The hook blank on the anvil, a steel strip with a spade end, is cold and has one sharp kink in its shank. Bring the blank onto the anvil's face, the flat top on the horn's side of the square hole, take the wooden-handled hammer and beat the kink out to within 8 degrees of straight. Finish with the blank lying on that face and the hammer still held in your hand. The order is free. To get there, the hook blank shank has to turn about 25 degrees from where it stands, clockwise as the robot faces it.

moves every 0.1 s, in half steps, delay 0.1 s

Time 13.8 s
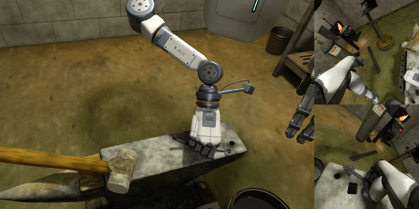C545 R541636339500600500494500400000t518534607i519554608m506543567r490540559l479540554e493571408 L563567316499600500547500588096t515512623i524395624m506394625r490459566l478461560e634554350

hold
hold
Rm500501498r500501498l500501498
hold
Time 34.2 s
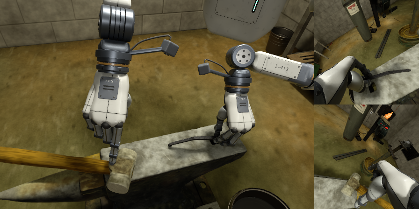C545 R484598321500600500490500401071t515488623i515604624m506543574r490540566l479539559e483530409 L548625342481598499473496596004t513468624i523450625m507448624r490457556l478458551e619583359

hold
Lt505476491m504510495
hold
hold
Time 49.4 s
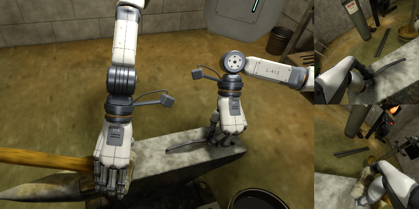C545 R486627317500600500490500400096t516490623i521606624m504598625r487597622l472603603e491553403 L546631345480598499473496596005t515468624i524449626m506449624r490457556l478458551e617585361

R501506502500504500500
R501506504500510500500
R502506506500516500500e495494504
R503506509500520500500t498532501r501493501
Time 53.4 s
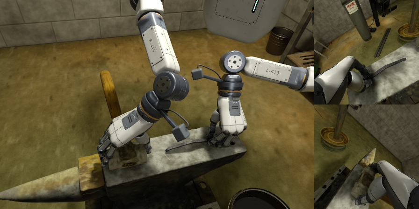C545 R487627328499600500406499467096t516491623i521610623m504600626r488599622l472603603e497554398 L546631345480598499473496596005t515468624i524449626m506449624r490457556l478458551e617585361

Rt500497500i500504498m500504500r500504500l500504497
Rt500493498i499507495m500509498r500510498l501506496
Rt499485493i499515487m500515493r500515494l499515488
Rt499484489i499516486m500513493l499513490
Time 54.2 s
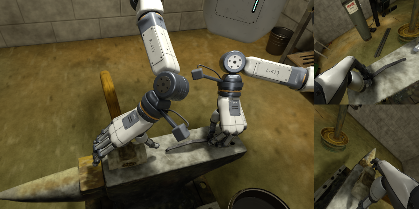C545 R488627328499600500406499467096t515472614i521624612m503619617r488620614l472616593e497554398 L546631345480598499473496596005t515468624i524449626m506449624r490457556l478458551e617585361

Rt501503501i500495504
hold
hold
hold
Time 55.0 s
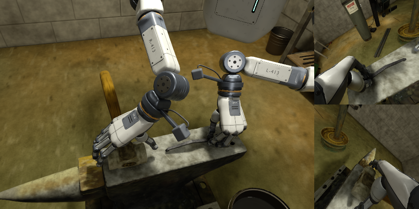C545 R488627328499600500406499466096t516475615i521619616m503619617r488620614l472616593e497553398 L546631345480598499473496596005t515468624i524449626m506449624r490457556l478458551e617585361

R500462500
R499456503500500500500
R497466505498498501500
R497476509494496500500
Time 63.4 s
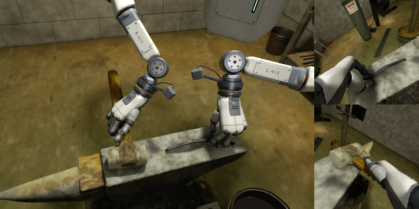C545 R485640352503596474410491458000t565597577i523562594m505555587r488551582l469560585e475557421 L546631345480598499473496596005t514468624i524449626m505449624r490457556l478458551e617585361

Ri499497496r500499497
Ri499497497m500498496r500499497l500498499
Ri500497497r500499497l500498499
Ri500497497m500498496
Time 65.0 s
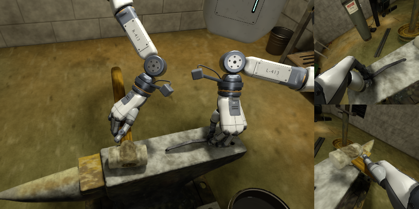C545 R487639352514595473409502459000t567595577i522554590m505549583r488546577l470554580e473556423 L546631345480598499473496596005t514468624i524449626m505449624r490457556l478458551e617585361

R509486495501500472500i500498496m500499496l500499499
R509484495499500473500i500498496m500499496r500499497l500499499
R506482494497500473500
R506482494497500472500r500499497l500499499
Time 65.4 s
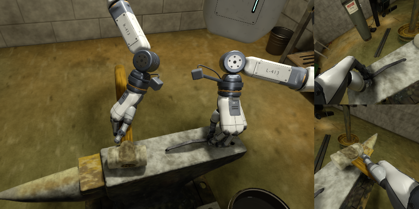C545 R490637351533591473411520459000t566595578i521554590m505548583r488544576l470553578e470555427 L546631345480598499473496596005t514468624i524449626m505449624r490457556l478458551e617585361

R504482494497500472500m500499496r500499497l500499499e490484514
R506480494497500472500
R503480497497500480500r500499497l500499499
Ri501497495m500499495
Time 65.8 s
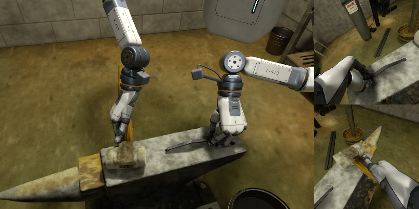C545 R491634350549583473416536459000t565596578i521554591m505548583r488543575l470552577e469552429 L546631345480598499473496596005t514468624i524449626m505449624r490457556l478458551e617585361

R499492498495500497500r500499497l500499499
Rl501499499
Rr500499496
R497496499492500507500m500499495l500499499
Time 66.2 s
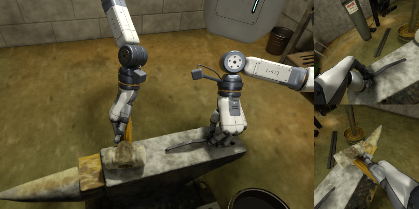C545 R492634350550582472417536458000t565596578i521554590m505548583r488543575l471551576e469552429 L546631345480598499473496596005t514468624i524449626m505449624r490457556l478458551e617585361

R496496499486498515500l500499499
R493496498483498518500
R492496496482500521500m500499495l500499499
R492496496482502521500r500500496l500499499
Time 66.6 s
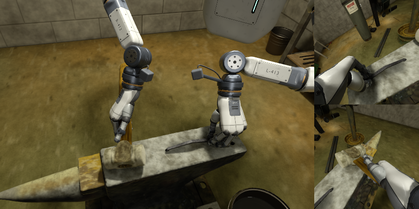C545 R490635349539586466413521455000t564596579i522554590m505547582r488542574l471550575e469555431 L546631345480598499473496596005t514468624i524449626m505449624r490457556l478458551e617585361

R492494496480502522500m500499495r500500496
R492492496480502523500l500499499 Lt500485495i498509496
R492492496480502523500t496502500m500499495r500500496l500499499e506516498
R496488495484502516500t494503499e505510496
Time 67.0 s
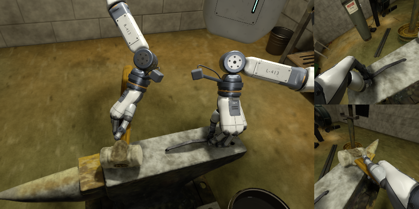C545 R488636348525587458411503455000t564596580i521554591m505546582r489540573l471549574e470559431 L546631345481598499473496596005t514469624i524449626m505449624r490457556l478458551e617585361

R499486496r500500496l500499499
R499488498491500503500t495502499m500499495l500499499
Rt496502499
Rr500500496l500499499
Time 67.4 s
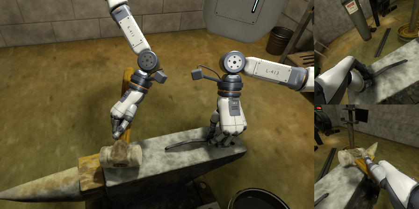C545 R488636348523587456411500455000t557599578i521553590m505545581r489540573l471548573e470560430 L546631345481598499473496596005t514469624i524450625m505449624r490457556l478458551e617585361

Rt497501499m500500494l500499499
Re498514513
Rr500500495l500499499e499530523
Rl500499499e502540531
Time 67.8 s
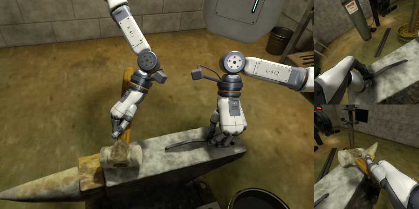C545 R488636348522587456411500455000t554600578i522553590m505545581r489539573l471547572e470561431 L546631345481598499473496596005t514469624i524450625m505449624r490457556l478458551e617585361

Re505552539 Lt502484495i498508497
Rm500500494l500499498e508570550
R500488500i500498495e514586559
Re517600570
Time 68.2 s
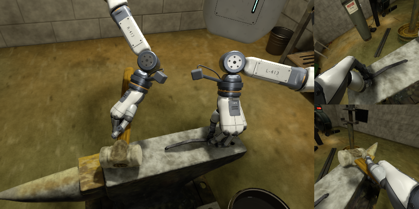C545 R488636348522587456411500455000t554600577i522553590m505545581r489539572l471545570e470561431 L546631345481598499473496596005t514469624i525449626m505449624r490457556l478458551e617585361

Rl501500498e524618578
Ri500498495m500500494e528602571
Ri500498495m500500494e525566549
Rl500499499e523544530
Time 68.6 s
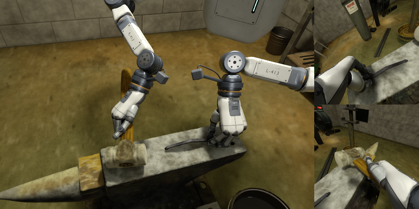C545 R487636348522588457411500455000t554600577i522552590m505544581r489539572l472545568e474578442 L546631345481598499473496596005t514469624i525450626m505449624r490457556l478458551e617585361

Rl500499499e529550528
R504484501490500495500e521534525
R501480497489498487500m500500494l500500499
R506478500490496478500l500500499
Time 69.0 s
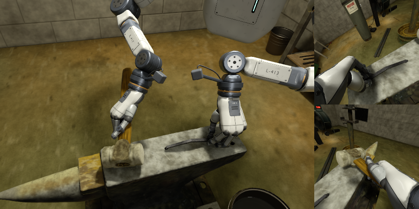C545 R489635348527586456411505454000t554600577i522551590m505543580r489538572l472545567e478584445 L546631345481598499473496596005t514469624i525450626m505449624r490457556l478458551e617585361

R505474503493494473500
R505470503494490470500l500500499
R503470503494490470500l500500499
R503470503492490469500
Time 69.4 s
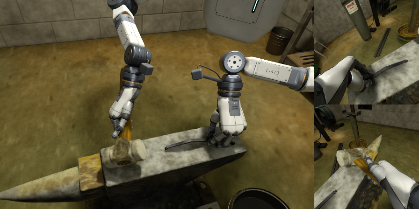C545 R491632349548578460417525450000t554600577i522552590m505543580r489538572l472545566e474580447 L546631345481598499473496596005t514469624i525450626m505449624r490457556l478458551e617585361

R501470504492490469500l500500499
R501470504494492470500l500500499
R501472502495492472500
R501474502494492475500r499501495l500500499 Lt503484495i496509496m500507496
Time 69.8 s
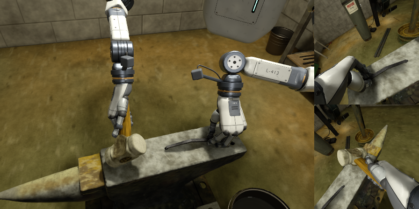C545 R493628350568564465429545445000t554600577i522553590m505543580r489538572l472545565e472576448 L546631345481598499473496596005t514469624i525450626m505449624r490457556l478458551e617585361

R498478501494494481500l500500499
R497482499492496490500
R497486499r500501495l500500499
Ri500496495l500500499 Li499508497m499506496
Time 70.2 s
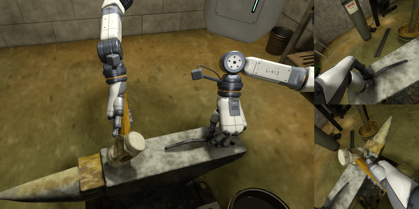C545 R493626351576556468437553444000t554600577i522553589m505543579r488538571l472545564e471575448 L546631345481598499473496596004t514469624i523450625m506449624r490457556l478458551e617585361

hold
Rr500501495l500500499
R496488499492498501500
R496486499494496494500m500500494l500500499
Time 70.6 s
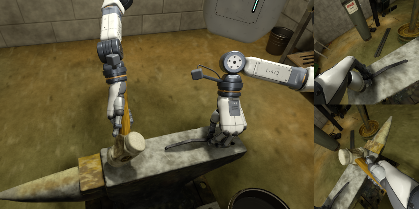C545 R493626351577556468438554444000t554600577i522553589m505543579r489538571l471545564e471575448 L546631345481598499473496596005t514469624i524449626m505448624r490457556l478458551e617585361

R494482500494494487500
R494480500496492482500t501500501
R492478501497490480500t504498501r500501495
R492478501497488480500t506497502
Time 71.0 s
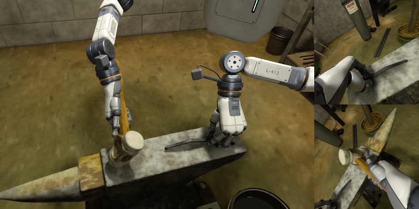C545 R493623351586545475450564442000t555600577i522553589m505543579r489538571l472545563e472575445 L546631345480598499473496596005t514469624i524449626m505448624r490457556l478458551e617585361

R492478501497488478500t508496502
R492480501497488478500t508496502l500500499
R492480501499488477500m500500495 Li497509496
R492480501499488477500
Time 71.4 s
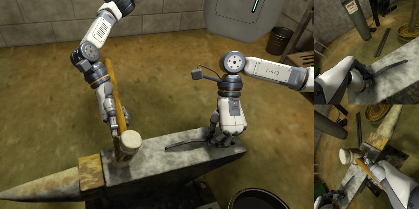C545 R491620352595528485468575442000t562597579i522553589m505542579r489537571l472544563e474576439 L546631345481598499473496596005t514469624i524450626m505448624r490457556l478458551e617585361

R492482501499488479500l500500499
R492486501501488478500m500500495r500500496l500500499
R493500504505490484500i500498496m500499496r500500497
R497498503504492488500l500500499
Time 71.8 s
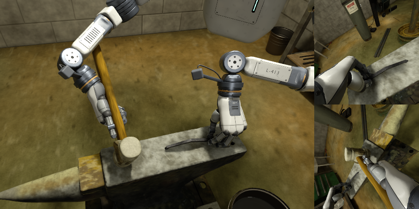C545 R490617352599512493486580442000t566596579i522550586m505542574r489538565l471545562e478575428 L546631345481598499473496596005t514469624i524450625m505449624r490457556l478458551e617585361

R496498501505494490500i500498496m500500496r500500497
R496500499505494490500m500500496r500500497l500500499
R499498503504494492500e539468421
R503496503503494497500i500498496m500500496r499500497l500500499
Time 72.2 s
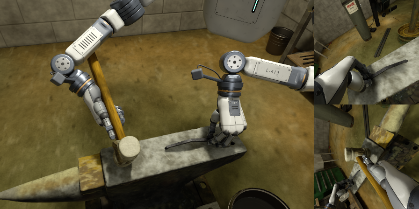C545 R488616353600505496494583444000t566596578i522549585m505542572r489538562l471545561e484570415 L546631345481598499473496596005t514469624i524450625m505449624r490457556l478458551e617585361

Rr499500497
Rl500500499
Rm500500496r500501497
Ri500498496r500501497l499500499
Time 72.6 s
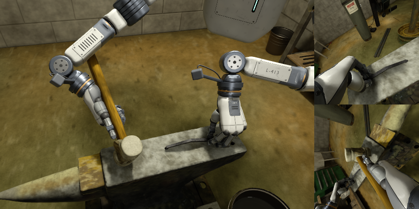C545 R489616353600504497495583445000t567595577i522549584m505541571r488539558l471545560e485569414 L546631345480598499473496596005t514469624i524450625m505449624r490457556l478458551e617585361

Rm500500496
R500498500498500501500r500501497l500500499
Rl500500499
Ri500498496m500500496r500501498
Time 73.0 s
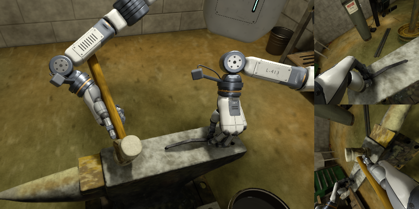C545 R489616353600504497495583444000t567596577i522548583m505541571r488540555l471545559e485570414 L546631345480598499473496596005t514469624i524450625m505449624r490457556l478458551e617585361

Rr500501498l500500499
R502500499503500501500
Ri500501497m500503501r500501505l500500502
Ri500504499m500509508r500503515l500501506
